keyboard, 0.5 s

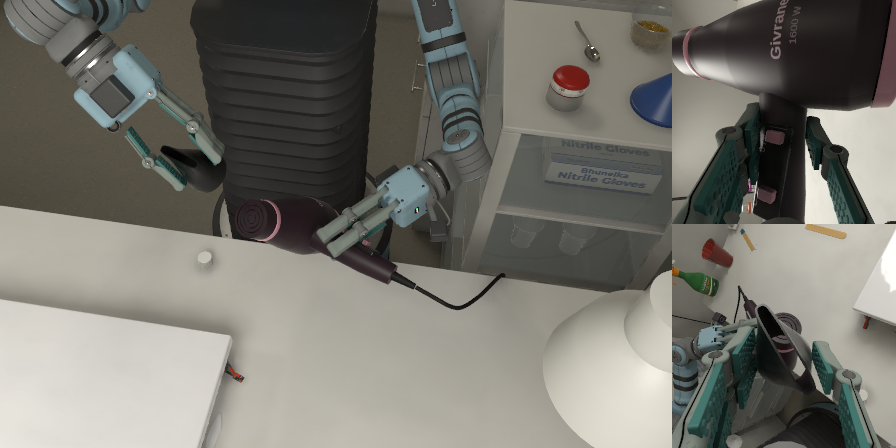R -170 582 554, 63 71 -31, -77 55 -31, 50. L 11 748 554, -82 26 -51, 13 95 28, 35. Camera 891, 1 79 62, 100 -1 0

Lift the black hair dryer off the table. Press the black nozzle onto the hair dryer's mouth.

R> d7 f14 w5 x9 L> a27 r8 w13 k9 e4 j2 x35
